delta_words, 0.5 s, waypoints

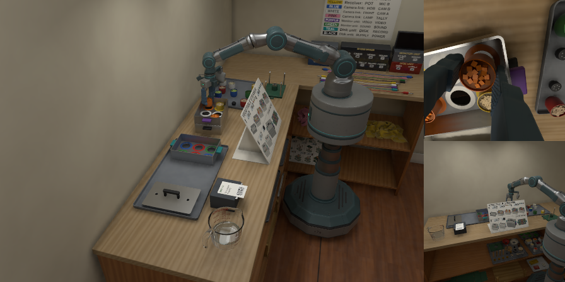R -39 1005 1850, 1 100 0, 67 0 75, 46. Base. Camera 1116, -2 58 82, 100 3 0

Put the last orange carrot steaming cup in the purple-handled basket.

R right 1 down 26 tipaway 0 close 6 B500500500
